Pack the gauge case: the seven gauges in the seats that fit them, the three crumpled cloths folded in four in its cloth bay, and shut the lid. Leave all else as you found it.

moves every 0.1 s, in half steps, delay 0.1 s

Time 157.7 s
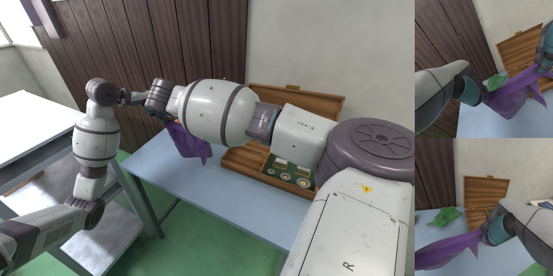C538 R490611400493594533594495534000t521547654i530563655m506560653e558565300 L448612424530595511447526419000t520448653i530439655m504442653e376660348

R508500511502522512500e491482505 L505500509
R505500509501520510500 L505500507500498498500
R505500509501516508500 L503502508
R503502508501512506500 L503502506
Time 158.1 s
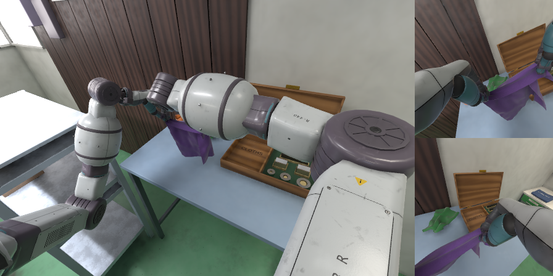C538 R492611402490593535598502520000t521547654i530563655m506560653e556562302 L449612425531594511449526418000t520448653i530439655m504442653e378660348

L503500504500498500500
hold
hold
hold
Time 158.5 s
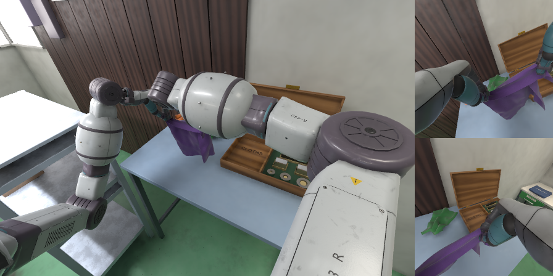C538 R492611403490593536599504516000t521547654i530563655m506560653e555563303 L450612426531594511450526418000t520448653i530439655m504442653e378660348

hold
hold
hold
hold
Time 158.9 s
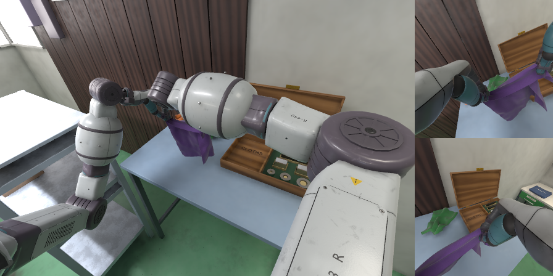C538 R492611403490593536599504516000t521547654i530563655m506560653e555563303 L450612426531594511450526418000t520448653i530439655m504442653e378660348

hold
hold
hold
hold
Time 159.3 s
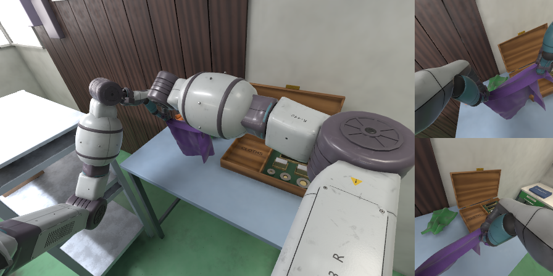C538 R492611403490593536599504516000t521547654i530563655m506560653e555563303 L450612426531594511450526418000t520448653i530439655m504442653e378660348

hold
hold
hold
hold
hold
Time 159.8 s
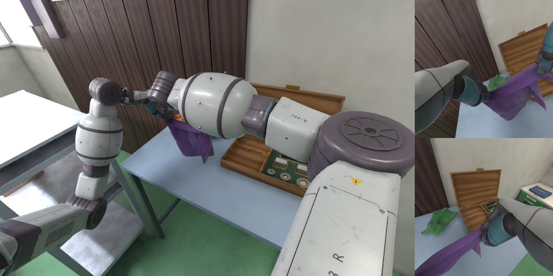C538 R492611403490593536599504516000t521547654i530563655m506560653e555563303 L450612426531594511450526418000t520448653i530439655m504442653e378660348

hold
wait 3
R503502508500502502500 L501502508498500500500
R504506516 L502502516
R506510527498500502500 L506502527
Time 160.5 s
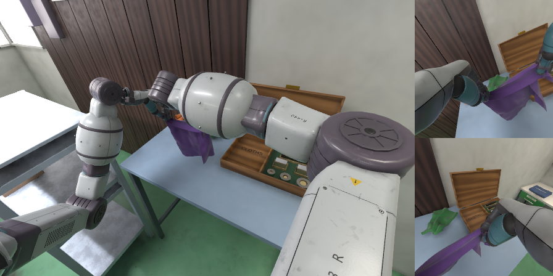C538 R492612404490593536599505516000t521547654i530563655m506560653e555563303 L450612427531595510450525417000t520448653i530439655m504442653e378660348

R507512535 L509504535498500500500
R507512537498500500500 L509504539
R509514537498500500500 L508502539498500502500
R509512537 L507502537
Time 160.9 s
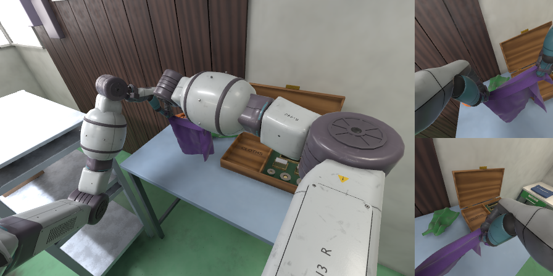C538 R494614411489593534599506516000t521547654i530563655m506560653e553564305 L452613434530595509449524417000t520448653i530439655m504442653e380657351

R509512537500500502500 L507502537
R507512535 L509504537498500500500e516488512
R509514535498500502500 L509504537e518486514
R509512537 L509502537498500500500
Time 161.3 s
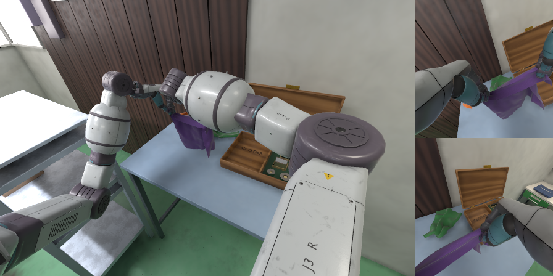C538 R495617418488594533598507516000t521547654i530563655m506560653e549566307 L453613442529595507449522417000t520448653i530439655m504442653e382654354

R509514537498502500500 L507504537
R505512538 L508502539500500502500
R507514537498500500500 L507504537500500502500
R507512537 L507504537498498502500
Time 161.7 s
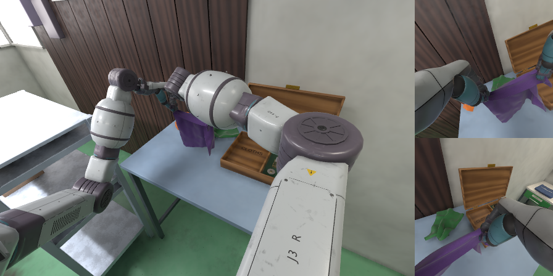C538 R497620427487594531598508516000t521547654i530563655m506560653e543567312 L455614450528596506448520417000t520448653i530439655m504442653e385649359

R509512535500500502500 L507504537
R509512535500500502500 L509504539
R509514537 L509502537500500500500
R509512537500500502500 L509502537498500500500
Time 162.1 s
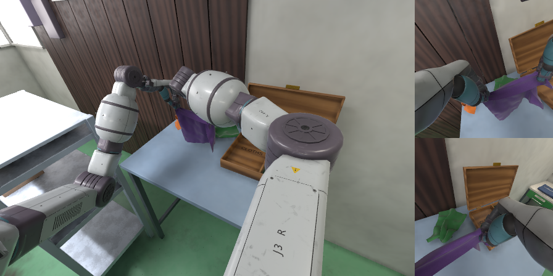C538 R499622433486594530598509516000t521547654i530563655m506560653e540569314 L456615457527596505449519416000t520448653i530439655m504442653e387646361

R507512535498500502500 L507502537
R506510529 L506502531500500502500
R503508522 L505502522500500502500
L501500510
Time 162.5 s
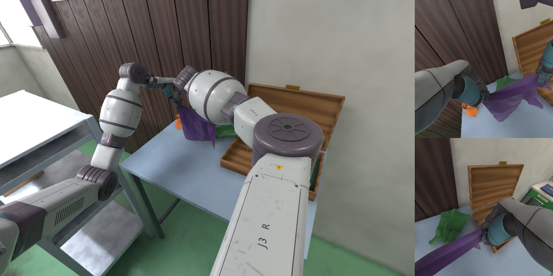C538 R500625441485595528598511516000t521547654i530563655m506560653e533571317 L458616465526596503448517416000t520448653i530439655m504442653e390640365

R502500502 L500500502
hold
hold
hold
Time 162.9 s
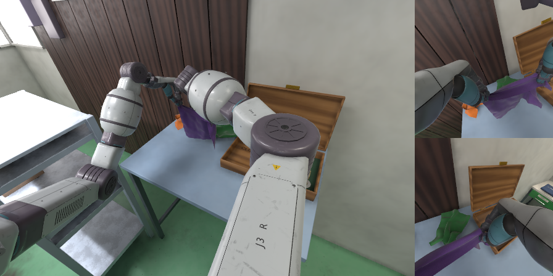C538 R500625441485595529598511516000t521547654i530563655m506560653e533571317 L458616465526596503448517416000t520448653i530439655m504442653e390640365

hold
hold
hold
hold
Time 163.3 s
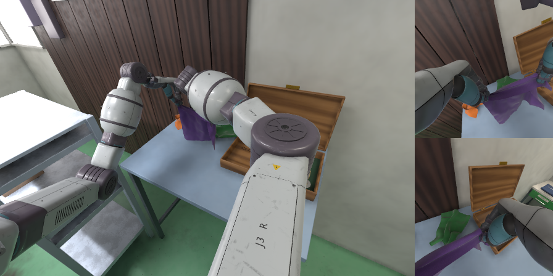C538 R500625441485595529598511516000t521547654i530563655m506560653e533571317 L458616465526596503448517416000t520448653i530439655m504442653e390640365

hold
hold
hold
hold
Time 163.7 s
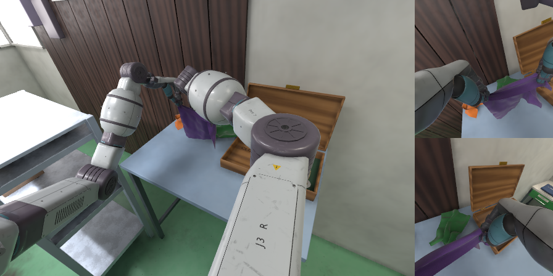C538 R500625441485595529598511516000t521547654i530563655m506560653e533571317 L458616465526596503448517416000t520448653i530439655m504442653e390640365

hold
hold
hold
hold
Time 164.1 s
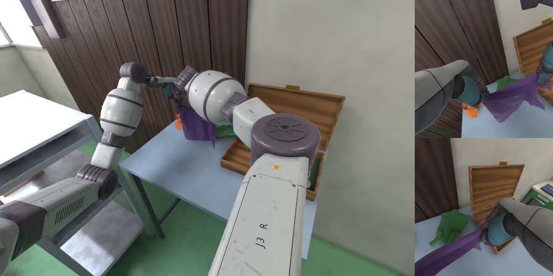C538 R500625441485595529598511516000t521547654i530563655m506560653e533571317 L458616465526596503448517416000t520448653i530439655m504442653e390640365

hold
hold
hold
hold
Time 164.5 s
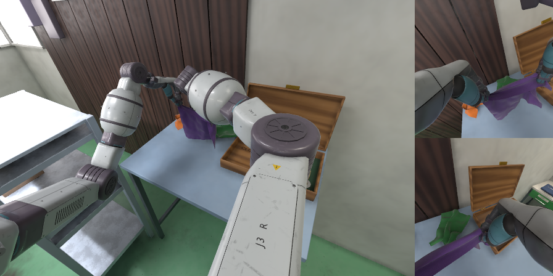C538 R500625441485595529598511516000t521547654i530563655m506560653e533571317 L458616465526596503448517416000t520448653i530439655m504442653e390640365

hold
hold
hold
hold
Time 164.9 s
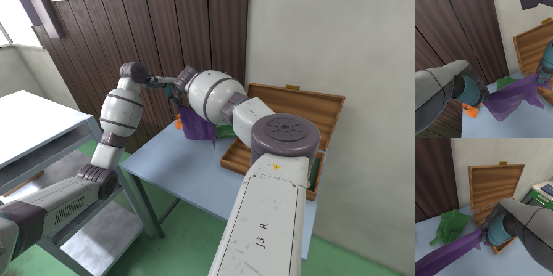C538 R500625441485595529598511516000t521547654i530563655m506560653e533571317 L458616465526596503448517416000t520448653i530439655m504442653e390640365

hold
hold
hold
hold
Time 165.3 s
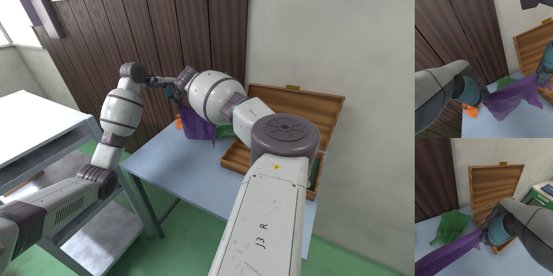C538 R500625441485595529598511516000t521547654i530563655m506560653e533571317 L458616465526596503448517416000t520448653i530439655m504442653e390640365

hold
hold
hold
hold
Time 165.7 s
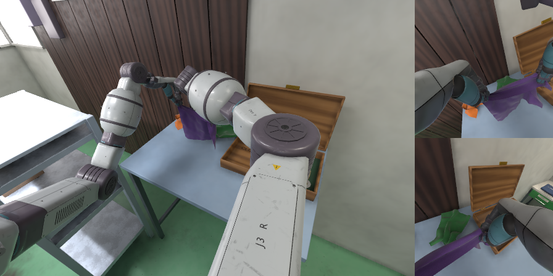C538 R500625441485595529598511516000t521547654i530563655m506560653e533571317 L458616465526596503448517416000t520448653i530439655m504442653e390640365

hold
hold
hold
hold
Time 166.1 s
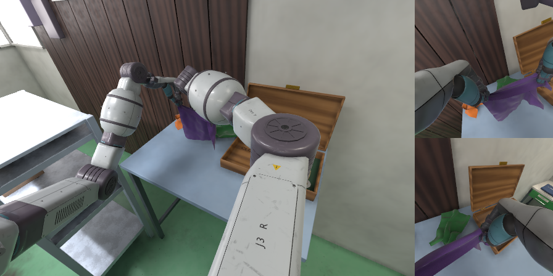C538 R500625441485595529598511516000t521547654i530563655m506560653e533571317 L458616465526596503448517416000t520448653i530439655m504442653e390640365

R502510502 L500510500
R502520502 L500524500
R500534500 L498540498
R497538496 L495546495
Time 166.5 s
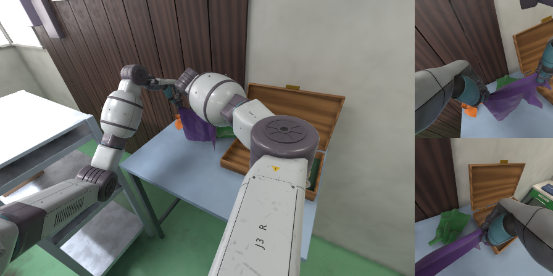C538 R500628441485595529598511516000t521547654i530563655m506560653e533572317 L458619465526596503448517416000t520448653i530439655m504442653e389642364

R492540487 L490546487
R487534478498502498500 L485542478
R482532470 L480536471498500502500
R479530469 L477536467
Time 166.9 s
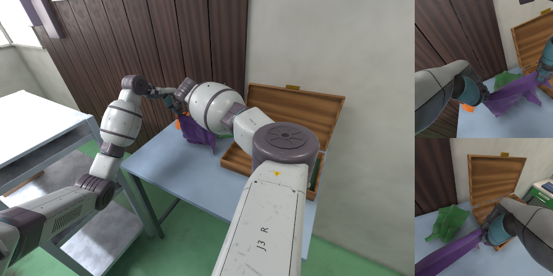C538 R498636437486595528598510515000t521547654i530563655m506560653e534576317 L455629461526597503448517416000t520448653i530439655m504442653e385649358

R479532469498500500500 L477536465498500502500
R479532469496500501500 L479538465496500503500e482534470
R479532469 L477536467497500505500
R479532469 L479538467
